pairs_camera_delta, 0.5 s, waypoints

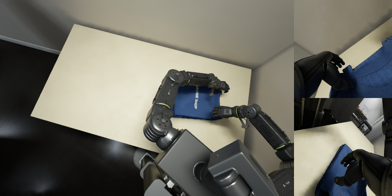R 436 111 988, 4 27 96, -99 -15 8, 40, tips 13 14 105, 18 65 106, 3 66 105, -11 66 102, -23 67 92. L 517 -47 1139, 17 28 95, -98 1 18, 50, tips 13 -7 104, 18 -70 105, 3 -70 105, -11 -70 102, -23 -73 92. Base. Camera 1156, 3 -27 -96

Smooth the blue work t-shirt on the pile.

R: position x=+0 y=-1 z=+0 rotation rx=-0.1 ry=-0.2 rz=+0.2 grip=-1 thumb thumb_x=+0 thumb_y=+0 thumb_z=+0 index index_x=+0 index_y=+0 index_z=+0 middle middle_x=+0 middle_y=+0 middle_z=+0 ring ring_x=+0 ring_y=+0 ring_z=+0 little little_x=+0 little_y=+0 little_z=+0 | L: position x=+26 y=+2 z=+1 rotation rx=+0.5 ry=-1.0 rz=-0.3 grip=-1 thumb thumb_x=-1 thumb_y=-2 thumb_z=+1 index index_x=+0 index_y=+0 index_z=+0 middle middle_x=+0 middle_y=+0 middle_z=+0 ring ring_x=+0 ring_y=+0 ring_z=+0 little little_x=+0 little_y=+1 little_z=+0 | base forward=+0 left=+0 turn_left=+0.0
